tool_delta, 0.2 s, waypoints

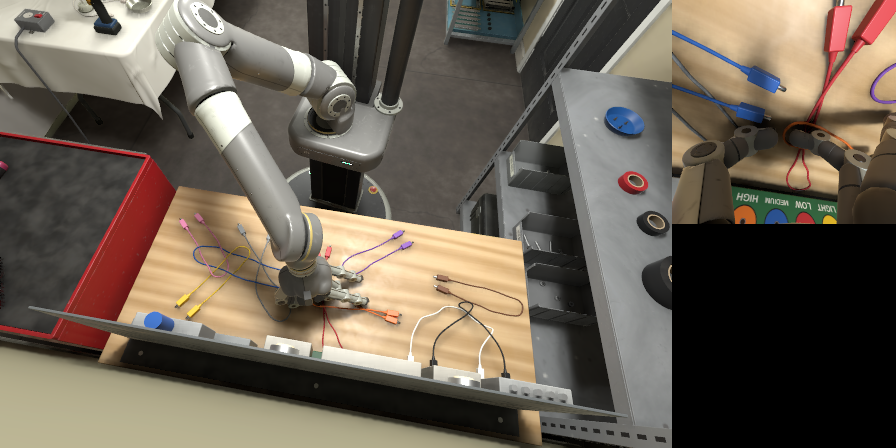R -33 811 205, 7 98 -16, 98 -4 18, 13, tips 0 -20 158, 30 125 157, 0 17 160, -30 125 157. Base. Camera 1666, 3 89 46, 100 -3 0

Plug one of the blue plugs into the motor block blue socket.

R500500500500500500491t500505500i500500499m500495500r500500500 B500500500
